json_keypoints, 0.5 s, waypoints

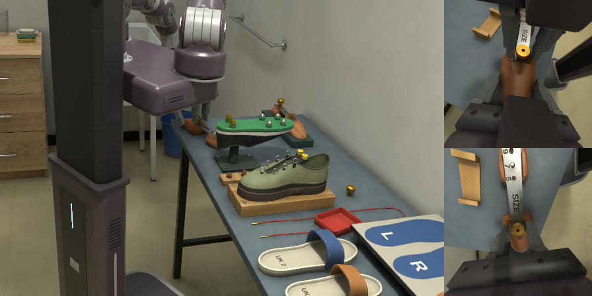R 418 128 861, 0 1 -100, -99 14 0, 35. L 430 182 823, -18 -69 -70, -97 24 0, 73. Base. Camera -788 -990 1563, 69 57 -44, 67 -74 10
{"right": {"points": [417.9, 126.6, 981.1, 445.7, 124.1, 861.2, 391.1, 131.8, 861.1]}, "left": {"points": [451.4, 264.5, 907.4, 385.1, 192.9, 823.5, 475.1, 170.2, 823.1]}, "base": [0.0, 0.0, 0.000]}

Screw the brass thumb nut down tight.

{"right": {"points": [417.4, 126.7, 981.1, 432.3, 151.3, 861.4, 403.8, 104.2, 860.8]}, "left": {"points": [451.3, 264.4, 907.5, 385.0, 192.8, 823.6, 475.0, 170.1, 823.2]}, "base": [-0.1, 0.1, 0.000]}
